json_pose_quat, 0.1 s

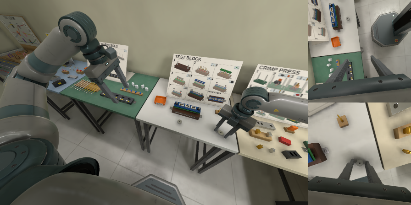R 512 -225 799, -1 0 -100, -47 -89 1, 45. L 420 302 1003, 14 -17 -98, -99 0 -14, 88. Camera 129 29 1323, 65 24 -73, 35 -94 0
{"right": {"position": [0.512, -0.225, 0.799], "rotation": [0.002, 0.971, -0.240, -0.003], "gripper": 0.045}, "left": {"position": [0.420, 0.302, 1.003], "rotation": [0.011, 0.698, -0.707, 0.111], "gripper": 0.088}}

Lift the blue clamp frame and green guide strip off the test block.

{"right": {"rotation": [0.002, 0.971, -0.239, -0.003]}, "left": {"position": [0.444, 0.260, 0.995], "rotation": [0.012, 0.700, -0.708, 0.094], "gripper": 0.062}}
